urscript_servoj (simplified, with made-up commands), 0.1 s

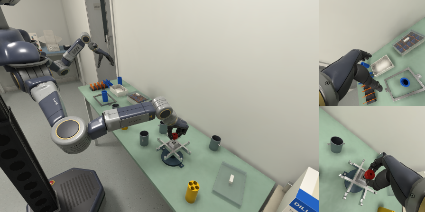R joints 77 70 -75 65 77 -58 -18, 533 -538 157, 0 0 -100, 100 -1 0, 27, tips 15 25 124, 24 68 125, 6 67 125, -10 43 56, -22 42 51. L joints 48 61 -43 96 43 -98 15, 546 301 292, 0 0 -100, -100 0 0, 96, tips 15 12 123, 21 -106 124, 4 -106 125, -13 -107 122, -28 -104 102. Torso joints 641. Base. Camera 100 -908 657, 56 65 -51, 77 -63 5
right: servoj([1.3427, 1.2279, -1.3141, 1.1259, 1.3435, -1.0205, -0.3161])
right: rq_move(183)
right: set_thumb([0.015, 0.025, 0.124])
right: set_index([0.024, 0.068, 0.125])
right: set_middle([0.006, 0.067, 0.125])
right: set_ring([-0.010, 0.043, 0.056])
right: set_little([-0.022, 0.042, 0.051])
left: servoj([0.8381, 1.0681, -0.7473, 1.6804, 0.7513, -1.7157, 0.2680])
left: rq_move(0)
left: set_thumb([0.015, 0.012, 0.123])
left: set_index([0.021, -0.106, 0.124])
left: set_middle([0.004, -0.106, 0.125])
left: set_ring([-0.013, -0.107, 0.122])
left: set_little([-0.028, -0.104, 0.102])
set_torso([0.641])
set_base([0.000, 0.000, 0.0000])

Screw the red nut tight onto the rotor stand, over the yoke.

right: servoj([1.3361, 1.2248, -1.3099, 1.1018, 1.3491, -1.0185, -0.3494])
right: rq_move(223)
right: set_thumb([0.018, 0.054, 0.114])
right: set_index([0.022, 0.052, 0.120])
right: set_middle([0.005, 0.052, 0.119])
right: set_ring([-0.011, 0.042, 0.056])
right: set_little([-0.021, 0.041, 0.051])
left: servoj([0.8385, 1.0680, -0.7472, 1.6812, 0.7515, -1.7164, 0.2681])
set_base([0.000, 0.000, 0.0001])
